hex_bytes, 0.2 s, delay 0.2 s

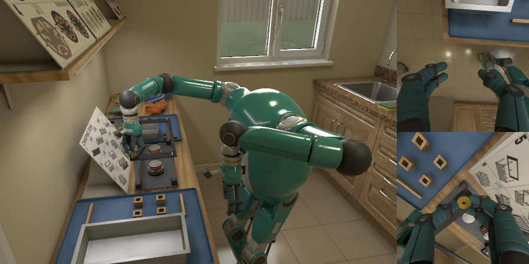R -270 588 1026, 0 100 -1, -85 0 52, 13, tips 0 -15 144, 12 19 147, -12 10 145. L 89 575 693, 0 100 -1, -17 1 99, 57, tips 0 38 145, 12 -37 147, -12 -37 147. Base. Camera 775, -1 43 90, 100 1 0

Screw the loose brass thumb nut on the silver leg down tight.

8138018017F3811D68FF18008008008008008008008008008008008008008008008B1800800800800800800800800800800800800
